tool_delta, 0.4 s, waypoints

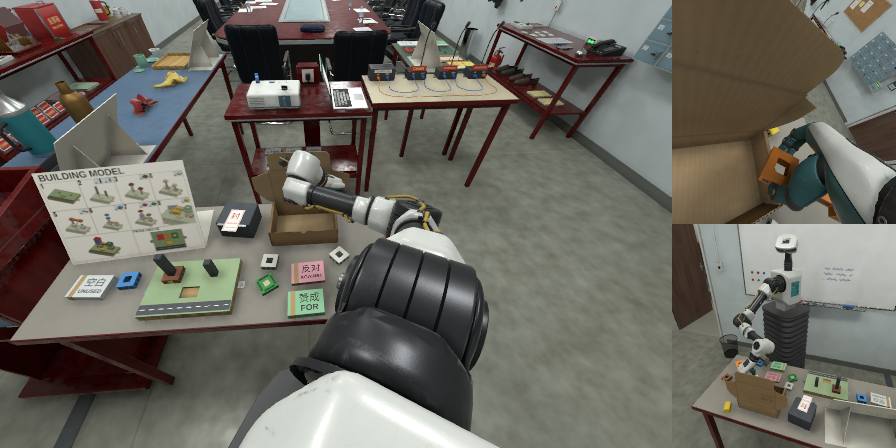R -23 593 625, 2 100 -7, 63 4 78, 44, tips 15 18 124, 23 77 125, 7 77 125, -10 43 56, -22 42 51. Base. Head -65 48. Camera 729, 0 75 67, 100 0 0

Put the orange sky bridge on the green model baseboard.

R532462493515493469485t502523495i499485497m500490497r499500500l501499500 B500500500
